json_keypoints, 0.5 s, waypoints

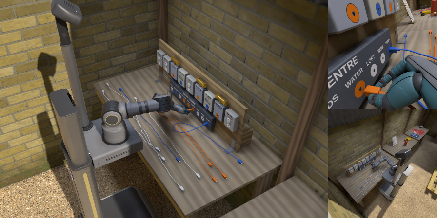R 575 71 59, 83 3 -55, 4 -100 0, 5, tips 14 25 105, 14 47 105, 6 38 55. Base. Camera -296 -1196 1318, 37 68 -63, 87 -49 -1
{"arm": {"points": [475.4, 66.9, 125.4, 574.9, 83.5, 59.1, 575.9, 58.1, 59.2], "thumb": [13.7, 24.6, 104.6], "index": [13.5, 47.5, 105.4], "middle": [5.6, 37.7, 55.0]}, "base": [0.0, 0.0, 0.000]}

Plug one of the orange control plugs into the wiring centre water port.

{"arm": {"points": [484.7, 67.0, 125.1, 584.7, 81.1, 59.5, 585.5, 61.1, 59.6], "thumb": [13.5, 30.1, 103.5], "index": [14.4, 42.4, 103.8], "middle": [5.6, 37.7, 55.1]}, "base": [0.2, 0.0, 0.000]}
